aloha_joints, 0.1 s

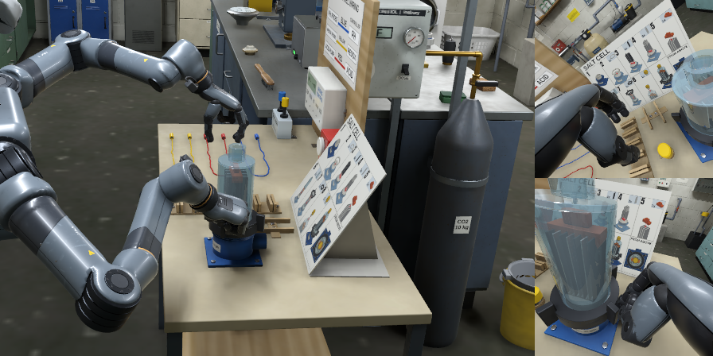R joints 29 56 -42 131 27 -72 95, 551 -100 956, 14 44 -89, 96 -29 0, 0, tips 24 43 81, 23 47 124, 6 44 75, -13 40 66. L joints 87 68 -70 116 70 -74 66, 603 108 1102, 0 1 -100, -100 10 1, 50, tips 17 -13 124, 27 -80 125, 6 -80 124, -13 -40 67. Torso joints 630. Camera 25 -1535 1744, 36 84 -39, 93 -37 6
[1.517, 1.192, -1.228, 2.030, 1.220, -1.290, 1.146, 0.52, 0.017, -0.013, 0.124, 0.027, -0.080, 0.125, 0.006, -0.080, 0.124, -0.013, -0.040, 0.067, 0.509, 0.985, -0.734, 2.280, 0.470, -1.253, 1.657, 0.00, 0.024, 0.043, 0.081, 0.023, 0.047, 0.124, 0.006, 0.044, 0.075, -0.013, 0.040, 0.066, 0.630]

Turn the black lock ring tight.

[1.519, 1.194, -1.226, 2.031, 1.222, -1.291, 1.145, 0.52, 0.017, -0.013, 0.124, 0.027, -0.080, 0.125, 0.006, -0.080, 0.125, -0.013, -0.040, 0.067, 0.530, 0.939, -0.794, 2.350, 0.374, -1.403, 1.792, 0.00, 0.024, 0.043, 0.080, 0.024, 0.046, 0.124, 0.006, 0.044, 0.076, -0.013, 0.040, 0.066, 0.629]
